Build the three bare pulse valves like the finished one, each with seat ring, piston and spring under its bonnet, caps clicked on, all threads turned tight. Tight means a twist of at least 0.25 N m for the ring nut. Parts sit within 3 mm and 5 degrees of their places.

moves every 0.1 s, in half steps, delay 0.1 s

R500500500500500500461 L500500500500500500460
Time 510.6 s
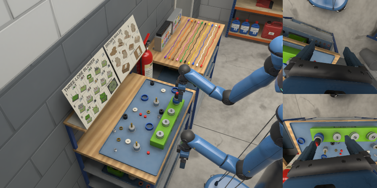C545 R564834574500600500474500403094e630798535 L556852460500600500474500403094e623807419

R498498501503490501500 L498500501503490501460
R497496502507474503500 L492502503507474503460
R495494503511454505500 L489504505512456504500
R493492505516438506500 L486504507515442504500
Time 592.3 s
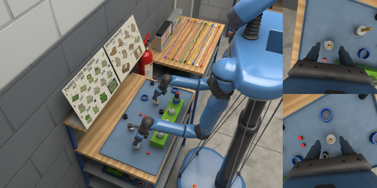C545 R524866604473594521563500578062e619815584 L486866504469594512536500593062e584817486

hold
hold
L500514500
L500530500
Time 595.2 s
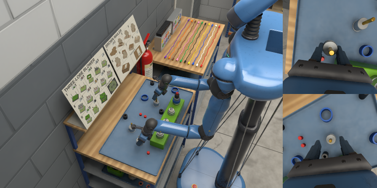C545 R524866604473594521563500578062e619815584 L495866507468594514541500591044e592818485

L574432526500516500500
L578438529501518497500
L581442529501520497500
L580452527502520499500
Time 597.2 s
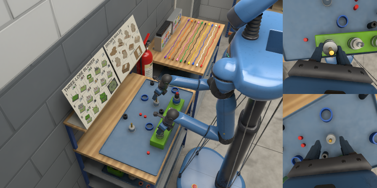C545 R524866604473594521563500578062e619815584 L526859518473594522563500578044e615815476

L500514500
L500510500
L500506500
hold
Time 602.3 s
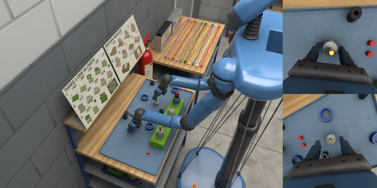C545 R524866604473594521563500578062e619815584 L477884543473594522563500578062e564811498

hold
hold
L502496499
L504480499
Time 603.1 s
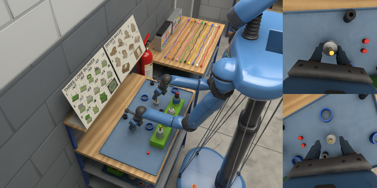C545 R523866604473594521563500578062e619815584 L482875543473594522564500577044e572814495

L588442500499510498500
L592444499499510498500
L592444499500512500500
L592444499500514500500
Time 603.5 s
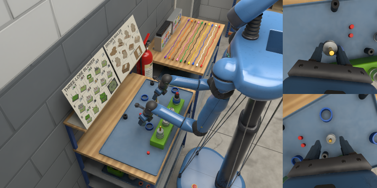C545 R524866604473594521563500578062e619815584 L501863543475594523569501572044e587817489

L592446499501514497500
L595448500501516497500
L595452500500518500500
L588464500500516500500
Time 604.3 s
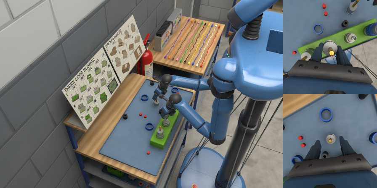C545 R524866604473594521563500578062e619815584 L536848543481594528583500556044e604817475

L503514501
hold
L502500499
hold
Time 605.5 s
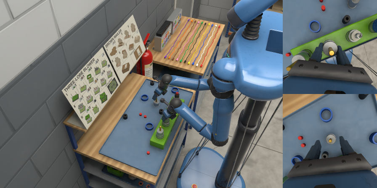C545 R524866604473594521563500578062e619815584 L537858544481594529584500555044e606816473

L500514500
L500510500
L500506500
hold
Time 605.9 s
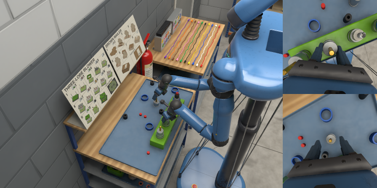C545 R524866604473594521563500578062e619815584 L537861544481594529584500555044e606816473

L502500499
hold
hold
L500500500500500500514
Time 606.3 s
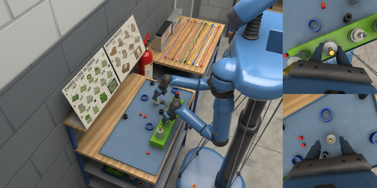C545 R524866604473594521563500578062e619815584 L537861544481594529584500555044e606816473

hold
hold
hold
R500502500 L500496500
R500514500 L502488496500506500500
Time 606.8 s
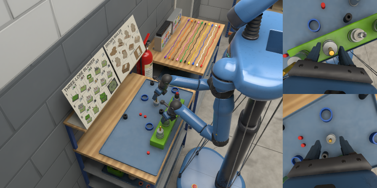C545 R524866604473594521563500578062e619815584 L537861544481594529584500555058e606816473

R500528500 L505478489498512501500
R500538500 L506466481496518501500
R500544500 L501458473496524501500
R500546500 L483456458497530499500
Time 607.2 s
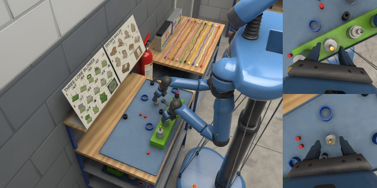C545 R524874604473594521563500578062e619815584 L538854539485594529591502542058e607816473

R500544500 L465460449497528499500
R500536500 L436476457501510502500
R500528500 L414492467504490502500
R500518500 L413504470506474501500
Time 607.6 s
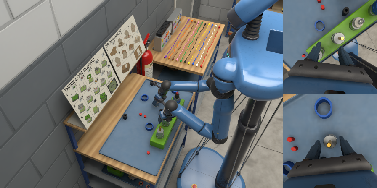C545 R524882604473594521563500578062e618815584 L527849531487594531594502533058e602817480

R499508498 L423510470506466501500
R499502498 L431512470506464501500
L434512468504464502500
L435512462504464502500
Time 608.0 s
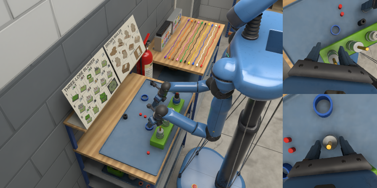C545 R523884604473594521563500578062e618815584 L510851524479593531583500555058e596818484

L434512458504464502500
L430514451503464505500
L427516448503466505500
L431516450502470503500
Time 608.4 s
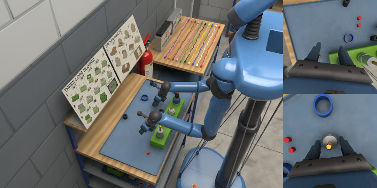C545 R523884604473594521563500578062e618815584 L493854512468591526563499578058e589817485

L442516455499474503500
L460518467498480501500
L476520480498486501500
L489518491
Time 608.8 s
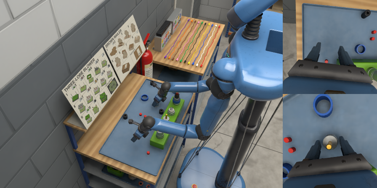C545 R523884604473594521563500578062e618815584 L484858505464591521551500586058e583817485

L496510498501498502500
L500504500
hold
hold
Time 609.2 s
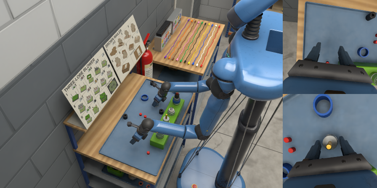C545 R523884604473594521563500578062e618815584 L483860504463591521549500587058e584817485

R500500500500500500476 L501500502
hold
hold
hold
hold
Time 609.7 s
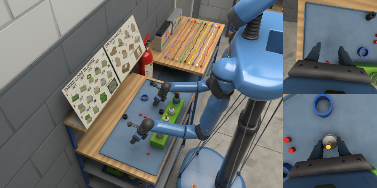C545 R523884604473594521563500578044e618815584 L483861504463591521549500587058e584817485

hold
R502488499500500500493
R502472499500500500504
R508454490
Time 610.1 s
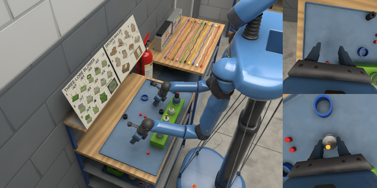C545 R524880603473594521563500578044e618815584 L483861504463591521549500587058e584817485

R517438479500496500500
R527430465500492500500
R535426449500490500500
R544428438500486500500
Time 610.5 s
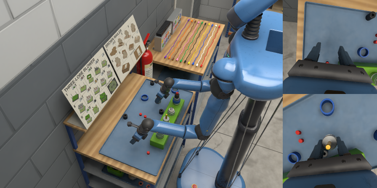C545 R529866596472594520559500581044e625817582 L483861504463591521549500587058e584817485

R548432433499484498500
R550438429499484498500
R551442426499482498500
R550452429500480500500
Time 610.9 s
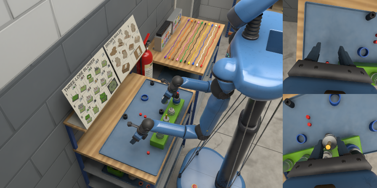C545 R540851580470594516548500588044e634817581 L483861504463591521549500587058e584817485

R546466434500480500500
R535488449499484498500
R522514468499490498500
R510524483500494500500
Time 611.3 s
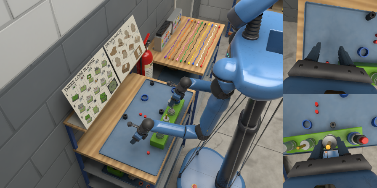C545 R548849569468594513537500593044e640818582 L483860504463591521549500587058e584817485

R503518493500498500500
R502510499
hold
R500500500
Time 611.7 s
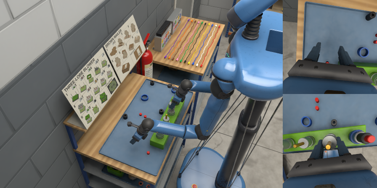C545 R549851568468594512536500593044e641818583 L483861504463591521549500587058e584817485

hold
hold
R500510500
R500520500
R500524500
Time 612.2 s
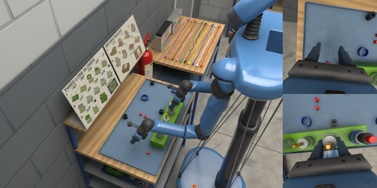C545 R549854568468594512536500593044e642818583 L483861504463591521549500587058e584817485

R500526500
R500524500
R500518500
R500514500
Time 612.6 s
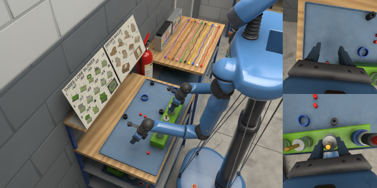C545 R549859568468594512536500593044e643818583 L483861504463591521549500587058e584817485

R500514500
R500510500
R500506500
hold
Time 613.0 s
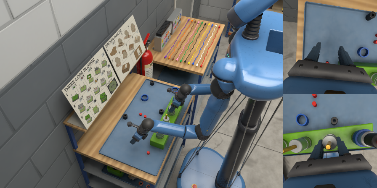C545 R548861568468594512536500593044e643818583 L483861504463591521549500587058e584817485

hold
R500498500500500500532
hold
hold
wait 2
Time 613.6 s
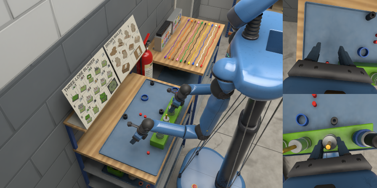C545 R548861568468594512536500593059e643818583 L483861504463591521549500587058e584817485

hold
hold
hold
R500498500
R501482502
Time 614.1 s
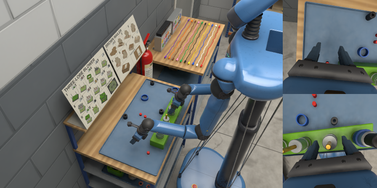C545 R548861568468594512536500593076e643818583 L483861504463591521549500587058e584817485

R498464504
R487450514500504500500
R473446528500506500500
R455468551500510500500
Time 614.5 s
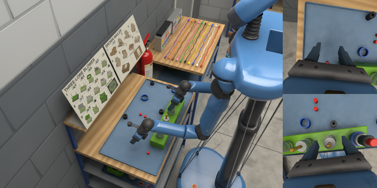C545 R545851572468594513538500592076e639818582 L483860504463591521549500587058e584817485

R439498569500514500500
R433520576499514498500
R435534574498512501500
R437542571501510502500
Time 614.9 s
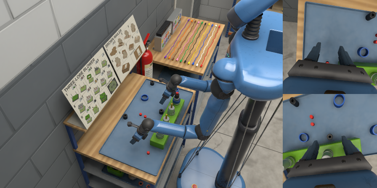C545 R531854588470594515547501588076e627817582 L483861504463591521549500587058e584817485

R439546569501506502500
R439546569500506500500
R439546569500506500500
R436546569501504502500
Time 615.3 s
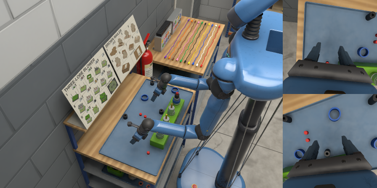C545 R517865603471594516552501586076e613814585 L483860504463591521549500587058e584817485

R439546567
R445542560501502502500
R455536551503504501500
R466526538
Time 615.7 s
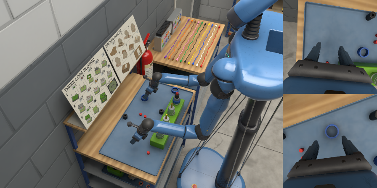C545 R505874617471594518554500584076e599808590 L483861504463591521549500587058e584817485

R477518526
R486512515
R493506507500502500500
R495502503
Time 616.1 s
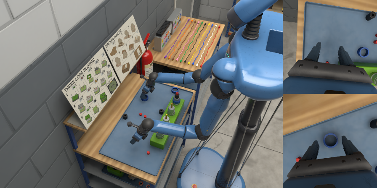C545 R500877621472594519555500584076e594805593 L483861504463591521549500587058e584817485

hold
hold
hold
R502518499
R503536501
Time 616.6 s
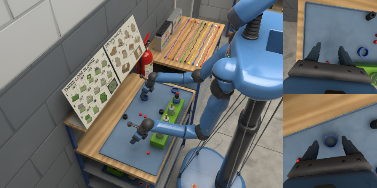C545 R500878621471594519555500584076e593804593 L483861504463591521549500587058e584817485

R501538502
R500532500
R500522500
R500512500
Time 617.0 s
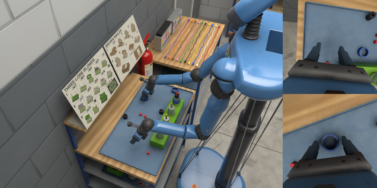C545 R501886621472594519555500584076e590802593 L483861504463591521549500587058e584817485

hold
hold
hold
hold
R502500499500498500476
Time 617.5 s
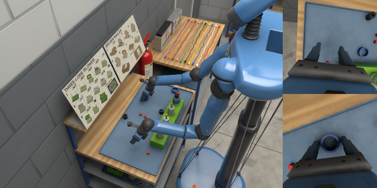C545 R501887621471594519554500584076e590802593 L483861504463591521549500587058e584817485

hold
hold
hold
hold
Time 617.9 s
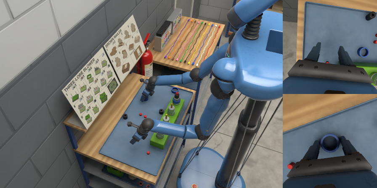C545 R501887621471594518554500584058e590802593 L483861504463591521549500587058e584817485

hold
hold
R500498500500502500494
R500490500
R502474496500498500500
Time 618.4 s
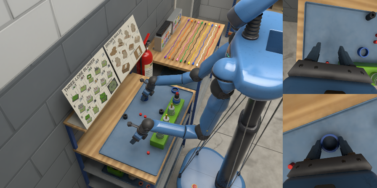C545 R501885621472594519554500584057e590803593 L483861504463591521549500587058e584817485

R507462483500496500500
R517454464500494500500
R526450446500490500500
R531450430500488500500
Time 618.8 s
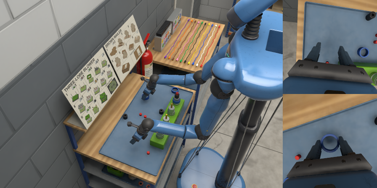C545 R504876614470594517550500586057e599808589 L483861504463591521549500587058e584817485

R534450423500486500500
R535452420500484500500
R536452419500484500500
R536452419499484498500
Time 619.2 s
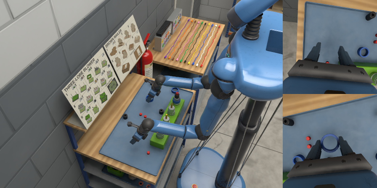C545 R512865596468594514540500592057e611813584 L483861504463591521549500587058e584817485

R535452420499482498500
R535452417499480498500
R535454417500480500500
R536452419500480500500
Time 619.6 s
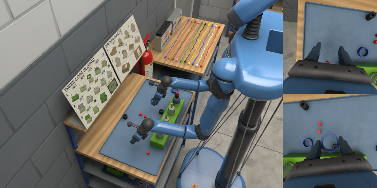C545 R521853576467594509525499597057e618815580 L483861504463591521549500587058e584817485

R536452419499480498500
R536452419499480498500
R535454417499478498500
R536456414498478501500
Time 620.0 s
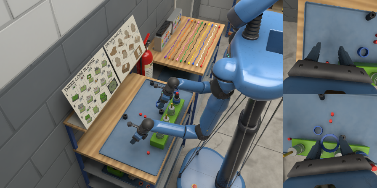C545 R530842558466594504509499600057e621816577 L483861504463591521549500587058e584817485

R535466420498478501500
R530480428499480498500
R523500445499484498500
R514518468500490500500
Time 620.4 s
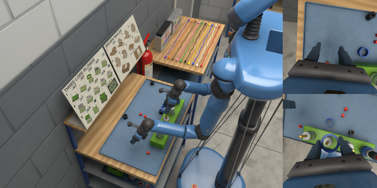C545 R535839545466594499497500600057e623816575 L483860504463591521549500587058e584817485

R507524485
R502518496
R500508500
hold
